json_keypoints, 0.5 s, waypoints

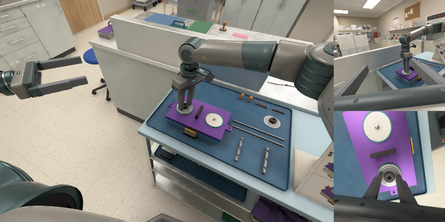R 611 106 87, 0 0 -100, -84 54 0, 40. L 448 437 306, 72 -69 -7, -69 -72 4, 128. Base. Camera 128 29 601, 62 21 -76, 32 -95 0
{"right": {"points": [611.7, 106.5, 206.9, 637.0, 90.1, 86.8, 586.0, 122.4, 86.9]}, "left": {"points": [362.0, 519.9, 314.2, 397.2, 383.5, 309.1, 499.3, 490.5, 302.5]}, "base": [0.0, 0.0, 0.000]}

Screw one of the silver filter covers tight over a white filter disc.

{"right": {"points": [611.7, 106.0, 206.8, 619.4, 99.6, 86.8, 603.2, 111.8, 86.8]}, "left": {"points": [362.0, 519.9, 314.2, 397.3, 383.5, 309.0, 499.4, 490.4, 302.6]}}
